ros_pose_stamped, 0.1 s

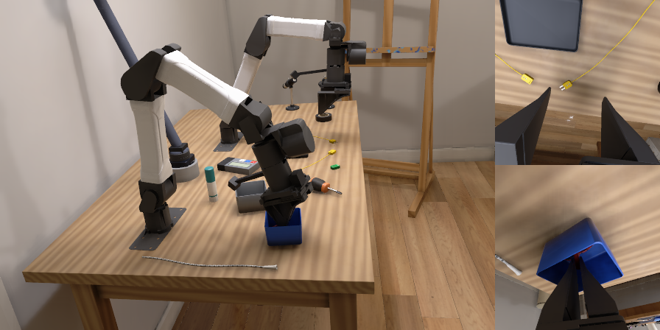R 377 -320 35, 32 -4 -95, 20 98 3, 8. L 398 294 117, -5 -3 -100, -2 100 -3, 75. Camera 584 -1163 550, -28 88 -39, 96 26 -11
right_pose: {position: {x: 0.3767, y: -0.3200, z: 0.0348}, orientation: {x: 0.102, y: 0.981, z: -0.003, w: 0.163}}
right_gripper: {position: 0.0078}
left_pose: {position: {x: 0.3979, y: 0.2942, z: 0.1166}, orientation: {x: 0.011, y: -1.000, z: 0.014, w: 0.026}}
left_gripper: {position: 0.0750}

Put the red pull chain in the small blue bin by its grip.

right_pose: {position: {x: 0.3761, y: -0.3199, z: 0.0325}, orientation: {x: 0.101, y: 0.982, z: -0.004, w: 0.161}}
right_gripper: {position: 0.0000}
left_pose: {position: {x: 0.3979, y: 0.2941, z: 0.1166}, orientation: {x: 0.011, y: -1.000, z: 0.014, w: 0.026}}
